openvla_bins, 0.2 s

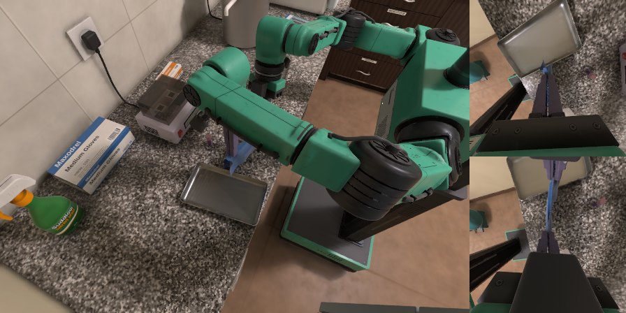R 70 -88 652, -6 75 66, -75 -47 47, 2. L -7 -15 605, 3 61 79, -75 -51 42, 2. Camera 1485, 0 -52 -86

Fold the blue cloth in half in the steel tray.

125 146 116 111 159 150 0 115 136 122 118 153 154 0
